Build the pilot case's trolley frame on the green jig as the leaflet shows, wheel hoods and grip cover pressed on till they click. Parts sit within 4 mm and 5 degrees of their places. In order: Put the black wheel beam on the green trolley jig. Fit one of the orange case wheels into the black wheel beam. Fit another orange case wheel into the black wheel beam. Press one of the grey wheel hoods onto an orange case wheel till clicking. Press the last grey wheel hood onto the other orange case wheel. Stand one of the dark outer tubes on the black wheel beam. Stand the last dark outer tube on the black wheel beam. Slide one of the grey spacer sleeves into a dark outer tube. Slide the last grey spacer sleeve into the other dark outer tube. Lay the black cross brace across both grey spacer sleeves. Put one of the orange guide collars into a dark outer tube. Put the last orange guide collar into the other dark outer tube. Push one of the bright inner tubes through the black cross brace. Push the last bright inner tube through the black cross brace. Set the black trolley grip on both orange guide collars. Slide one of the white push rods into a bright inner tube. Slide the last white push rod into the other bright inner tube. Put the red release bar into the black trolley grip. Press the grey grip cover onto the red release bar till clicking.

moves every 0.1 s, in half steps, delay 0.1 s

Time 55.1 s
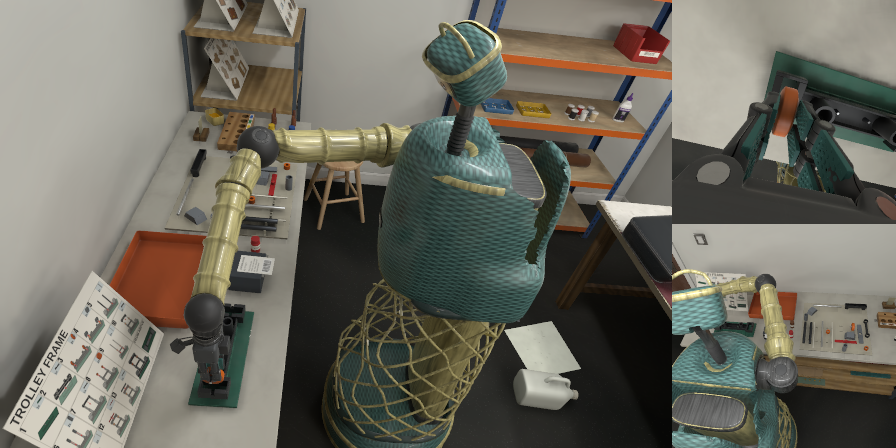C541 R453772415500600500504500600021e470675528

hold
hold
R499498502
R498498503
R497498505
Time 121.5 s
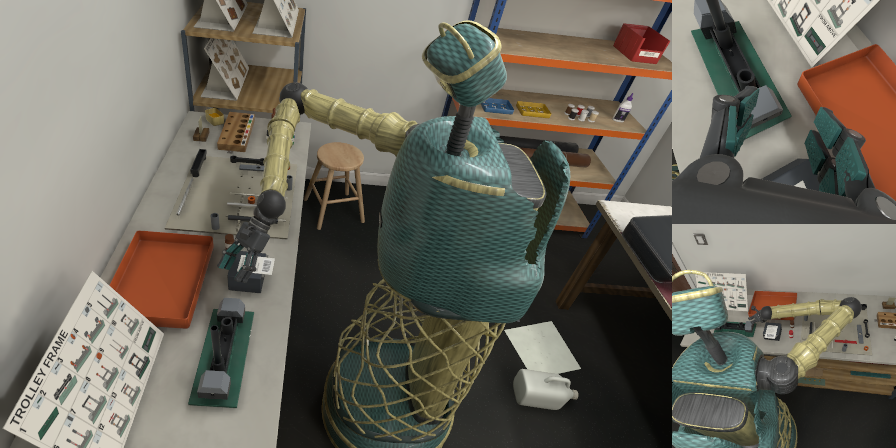C541 R453765497456575450428504569066e491692643

R496500607521526485500
R497502608516526482500
R497500608513526480500
R497500608511526476500e549476546
R497500605509526475500e550482544
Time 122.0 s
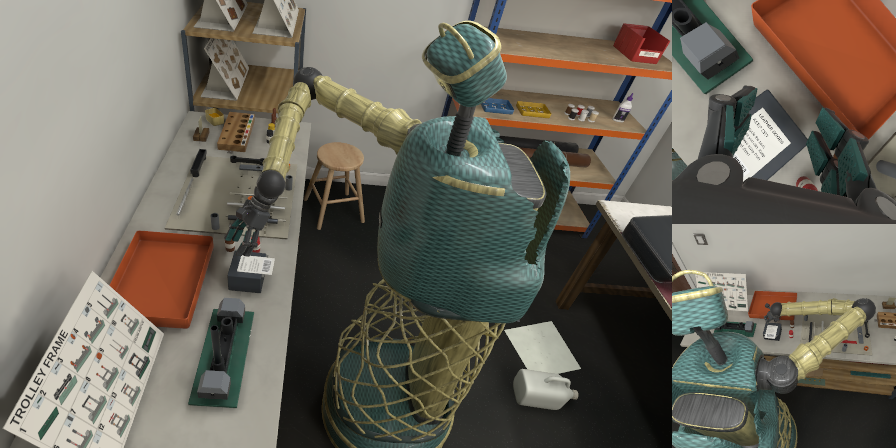C541 R453765530460588474449502586070e505682659

R497500605508526477500e553484546
R497502608510526478500e553486543
R496500609510526478500e552484541
R497502608509528475500e548488536
R496504607509528475500e544494531
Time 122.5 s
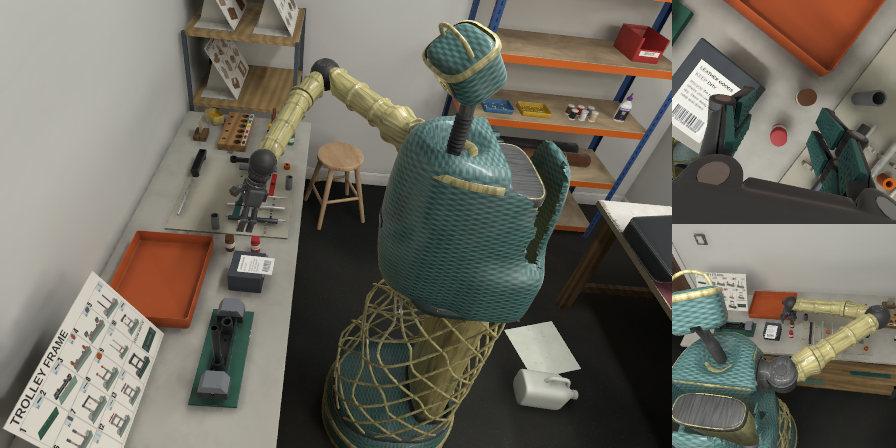C541 R452765559476596488472505596070e520678671

R496508607508526477500e544496528
R498514606508526477500e540500526
R498522603510524478500e534508522
R496538588507522481500e522510514
R497552567507518485500e507512504
